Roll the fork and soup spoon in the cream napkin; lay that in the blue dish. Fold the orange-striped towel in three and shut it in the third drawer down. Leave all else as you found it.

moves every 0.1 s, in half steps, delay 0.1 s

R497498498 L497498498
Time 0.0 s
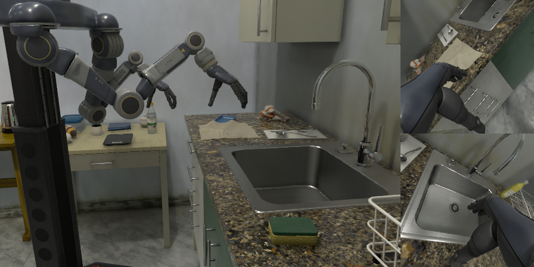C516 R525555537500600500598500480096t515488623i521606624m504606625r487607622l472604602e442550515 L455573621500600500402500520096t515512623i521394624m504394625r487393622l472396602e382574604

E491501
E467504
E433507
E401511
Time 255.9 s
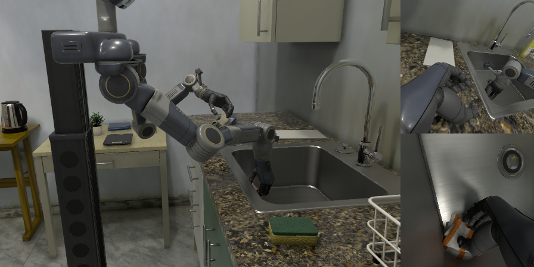C516 R553640548454579541560562449029t515525624i521569625m504570625r487570621l472572609e503575486 L524576598511557419401500487042t515481624i521425625m504425625r487424621l472422609e434597621

hold
hold
R498502496498500502500
R500504494t500503500i500497500m500496500r500496500l500496500
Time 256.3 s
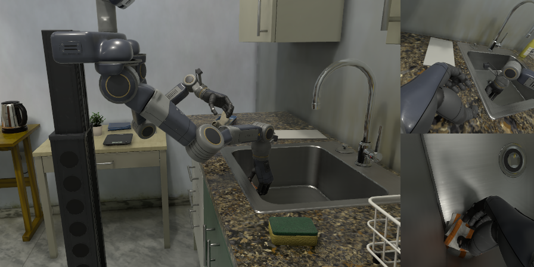C516 R553640549453579540559562448029t515525624i521569625m504570625r487570621l472572609e504575487 L524576598511557419401500487042t515481624i521425625m504425625r487424621l472422609e434597621

R500504494t500504500l500495500
R500502496i500496500m500496500r500496500l500495500
R500502496t500503500i500496500m500496500r500496500l500495500
R500502496t500503500i500496500m500496500r500496500l500495500
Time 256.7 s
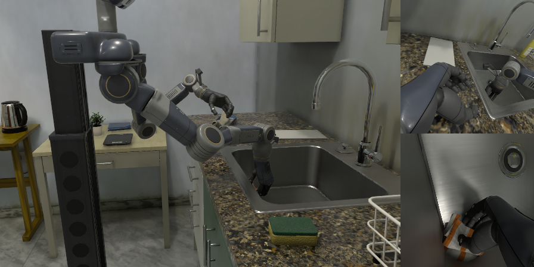C516 R553641548453579540559562448020t515529624i521564625m504565625r487565621l472566609e504575487 L524576598511557419401500487042t515481624i521425625m504425625r487424621l472422609e434597621

R500502496t500503500i500496500m500496500r500496500l500495500
R500502496t500504500i500496500m500496500r500496500l500495500
R500502498i500496500m500496500r500496500l501494500
Rt500504500i500496500m500496500r500496500l501494500
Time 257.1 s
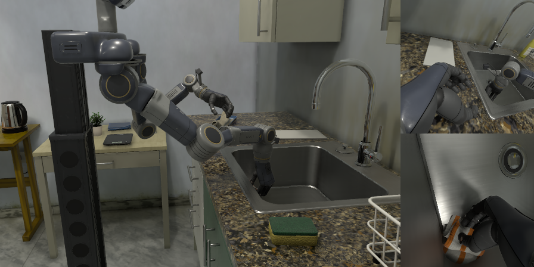C516 R553642547453579540559562448012t516532624i521559625m504560625r487560621l472559609e504575487 L524576598511557419401500487042t515481624i521425625m504425625r487424621l472422609e434597621

R500500500t499504500i500496500m500496500r500495500l500494500
R500500498t499504500i500496500m500495500r500495500l500495500
R498500498t500505500i500495500m500495500r500495500l500495500
R498502498t500505500i500495500m500495500r500495500l500495500
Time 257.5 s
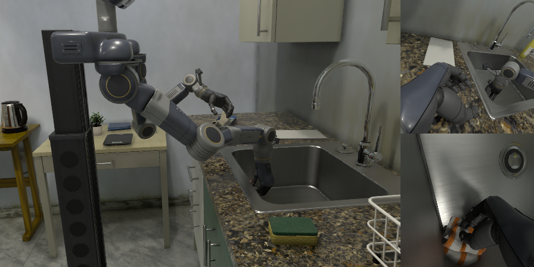C516 R554642548453579540559562448002t515537624i521554625m504554625r487554621l472552609e504575487 L524576598511557419401500487042t515481624i521425625m504425625r487424621l472422609e434597621

Rt500505500i500495500m500495500r500495500
R498500498t500506500i500494499m500495500r500495500
R498500498t500508499i500494498m500494499
Rt501512496i499493497m500496498
